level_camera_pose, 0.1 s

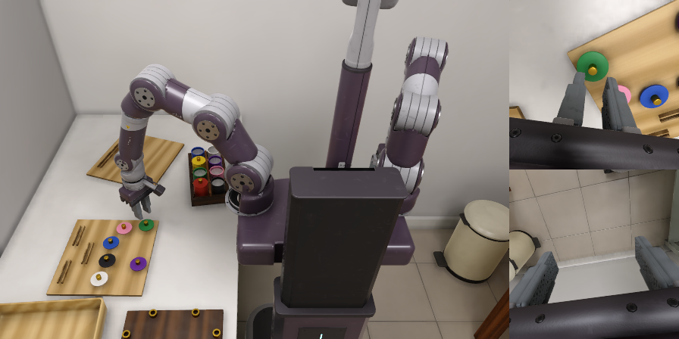R 457 959 1044, 0 100 0, -100 0 -1, 94. L -342 989 900, 0 100 0, -59 0 -81, 24. Base. Camera 1072, 1 67 74, 100 -1 0
R614740511500600500400500499094 L415747475500600500441500419024 B500500500

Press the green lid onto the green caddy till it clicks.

L415747475500600499441499419024
